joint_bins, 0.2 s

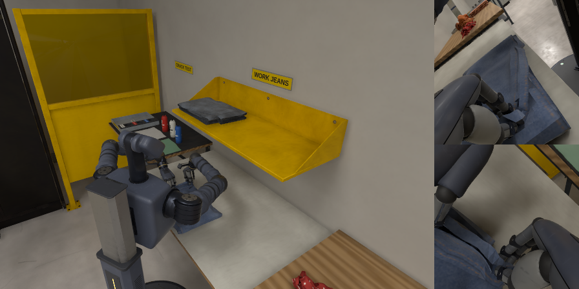R joints 75 -1 -81 58 75 -63 -5, 592 117 795, -8 -15 -99, 46 87 -17, 5, tips 16 35 123, 22 54 126, 4 55 126, -13 55 122, -29 56 111. L joints 93 47 -118 85 -32 71 77, 452 191 800, -16 -15 -98, 46 86 -21, 4, tips 13 -35 125, 21 -51 126, 4 -56 127, -13 -55 122, -29 -56 110. Torso joints 597. Base. Camera -651 -723 1832, 79 41 -45, 46 -89 1

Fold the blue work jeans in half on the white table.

128 128 128 129 128 128 128 112 127 115 129 127 141 127 128 137 127 128 136 128 129 134 127 128 128 128 128 128 128 128 113 128 140 128 127 119 127 128 119 127 128 119 128 129 118 127 128 128 128 128
